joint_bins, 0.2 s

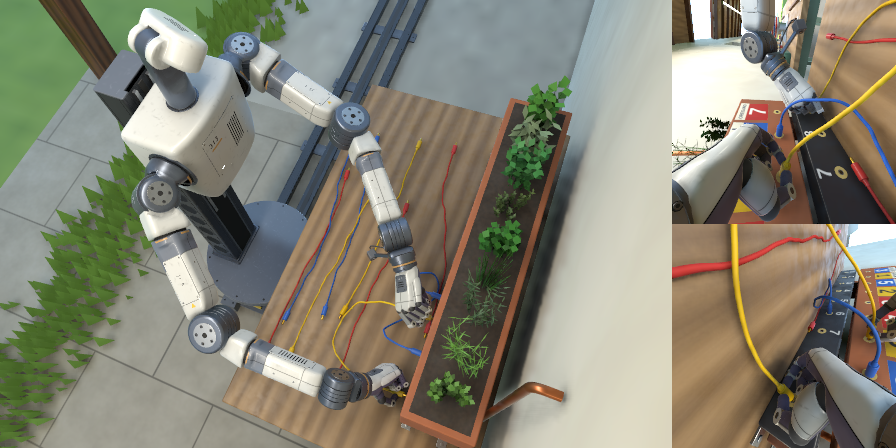R joints 52 40 -42 52 88 -51 -117, 744 -382 20, 70 -19 -69, 7 98 -20, 2, tips 16 34 106, 18 57 109, 6 45 62, -10 43 56, -22 42 50. L joints 75 -7 -81 44 71 -20 -51, 744 -202 131, 74 -15 -66, 1 98 -21, 2, tips 18 -34 108, 18 -57 109, 6 -45 63, -10 -43 56, -22 -42 51. Torso joints 662. Base. Camera 799 -553 1422, -26 35 -90, 91 40 -10

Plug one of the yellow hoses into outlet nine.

129 128 128 129 127 128 129 0 128 128 128 128 128 128 128 128 128 128 128 128 128 128 128 128 128 128 128 128 128 128 0 128 128 128 128 128 128 128 128 128 128 128 128 128 128 128 128 128 128 128
